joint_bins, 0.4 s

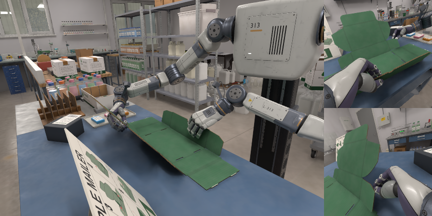R joints 3 49 4 65 118 -66 -30, 495 -441 46, 3 80 -60, 99 4 11, 0, tips 15 43 124, 21 53 126, 4 51 125, -12 51 122, -28 53 110. L joints 30 12 -82 114 -2 -66 82, 328 -177 46, -7 -48 -87, -94 32 -10, 0, tips 17 -41 123, 23 -53 125, 4 -54 124, -13 -53 122, -28 -53 109. Torso joints 779. Base. Camera 933 279 428, -64 -68 -35, -71 70 -5

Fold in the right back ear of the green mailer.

41 108 182 227 96 197 158 0 128 128 128 128 128 128 128 128 128 128 128 128 128 128 128 128 128 128 127 128 129 128 0 128 128 128 128 128 128 128 128 128 128 128 128 128 128 128 129 128 128 128
